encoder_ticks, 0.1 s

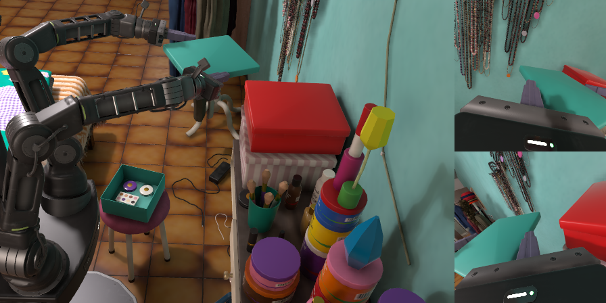R joints -81 36 -52 79 71 26 124, 558 281 1324, 57 78 -25, 78 -61 -13, 0. L joints 24 -25 -21 106 62 46 93, 451 515 1325, 99 -2 -13, -1 -100 7, 0. Torso joints 532. Camera 487 -825 1982, 7 75 -65, 100 -2 8
1130,2458,1452,2951,2856,2348,3462,0,2317,1760,1805,3250,2752,2566,3105,0,532

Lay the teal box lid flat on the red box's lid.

1113,2459,1386,2924,2816,2379,3530,0,2296,1807,1859,3190,2738,2574,3156,0,532
